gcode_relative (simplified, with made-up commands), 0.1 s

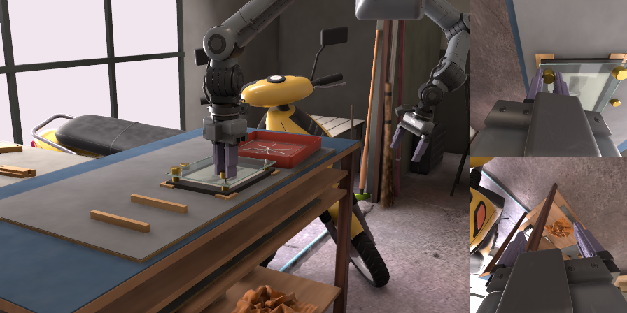R -67 -121 832, 30 0 -95, -73 65 -23, 94. L 281 623 928, 0 0 -100, 94 -35 0, 24. Base. Camera -167 1670 1260, 36 -90 -25, -93 -37 0

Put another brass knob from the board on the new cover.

T2 G91 G1 X0.0 Y0.0 Z-2.2 A0.0 B0.0 C0.0 S1.4
